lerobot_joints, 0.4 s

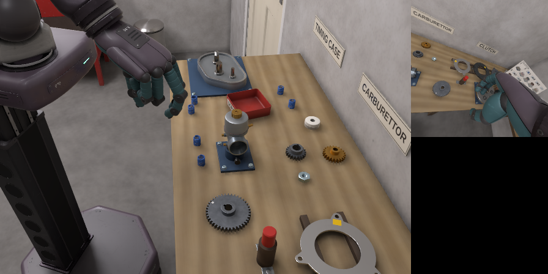R joints 37 9 6 109 30 32 -49, 484 -185 350, 0 0 -100, 100 -7 0, 40, tips 15 20 124, 24 74 126, 6 76 125, -10 40 66, -21 39 60. Torso joints 844. Base. Camera 714 -616 687, -24 72 -65, 95 31 -2
{"j1.pos": 36.9, "j2.pos": 9.3, "j3.pos": 5.6, "j4.pos": 109.1, "j5.pos": 30.0, "j6.pos": 31.7, "j7.pos": -49.1, "grip.pos": 42, "thumb_x.pos": 15.2, "thumb_y.pos": 19.6, "thumb_z.pos": 124.4, "index_x.pos": 23.8, "index_y.pos": 74.1, "index_z.pos": 125.7, "middle_x.pos": 5.9, "middle_y.pos": 75.7, "middle_z.pos": 125.4, "ring_x.pos": -10.0, "ring_y.pos": 39.8, "ring_z.pos": 65.9, "little_x.pos": -21.2, "little_y.pos": 38.6, "little_z.pos": 59.9, "t1.pos": 843.8, "forward.pos": 0.0, "left.pos": 0.0, "turn_left.pos": 0.0}

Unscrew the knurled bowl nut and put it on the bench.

{"j1.pos": 18.2, "j2.pos": 10.6, "j3.pos": 3.5, "j4.pos": 117.1, "j5.pos": 15.0, "j6.pos": 15.8, "j7.pos": -20.5, "grip.pos": 38, "thumb_x.pos": 15.2, "thumb_y.pos": 21.2, "thumb_z.pos": 124.4, "index_x.pos": 23.8, "index_y.pos": 73.0, "index_z.pos": 125.1, "middle_x.pos": 5.9, "middle_y.pos": 73.1, "middle_z.pos": 125.4, "ring_x.pos": -10.3, "ring_y.pos": 39.9, "ring_z.pos": 66.1, "little_x.pos": -21.3, "little_y.pos": 39.6, "little_z.pos": 58.9, "t1.pos": 843.8, "forward.pos": 0.0, "left.pos": 0.0, "turn_left.pos": 0.0}
